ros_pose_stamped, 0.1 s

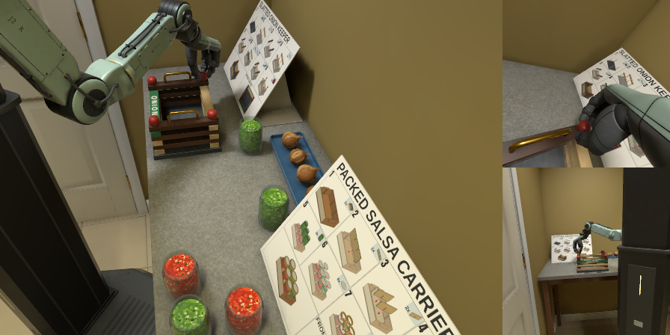R 113 605 135, -2 -1 -100, 11 99 -1, 18, tips 22 38 148, 31 75 149, 8 75 148, -14 51 67. Base. Camera 674 -304 711, -28 68 -68, 91 40 2
pose: {position: {x: 0.1134, y: 0.6049, z: 0.1347}, orientation: {x: -0.056, y: -0.998, z: 0.003, w: 0.008}}
gripper: {position: 0.0181}
thumb: {thumb_x: 0.0220, thumb_y: 0.0376, thumb_z: 0.1476}
index: {index_x: 0.0309, index_y: 0.0748, index_z: 0.1490}
middle: {middle_x: 0.0082, middle_y: 0.0747, middle_z: 0.1481}
ring: {ring_x: -0.0137, ring_y: 0.0510, ring_z: 0.0675}
base: {forward: 0.0000, left: 0.0000, turn_left: 0.000}

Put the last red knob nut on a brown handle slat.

pose: {position: {x: 0.1141, y: 0.6087, z: 0.1356}, orientation: {x: -0.129, y: -0.992, z: -0.002, w: 0.003}}
gripper: {position: 0.0044}
thumb: {thumb_x: 0.0220, thumb_y: 0.0435, thumb_z: 0.1461}
index: {index_x: 0.0303, index_y: 0.0732, index_z: 0.1484}
middle: {middle_x: 0.0081, middle_y: 0.0732, middle_z: 0.1475}
ring: {ring_x: -0.0137, ring_y: 0.0519, ring_z: 0.0675}
base: {forward: 0.0001, left: 0.0000, turn_left: -0.001}
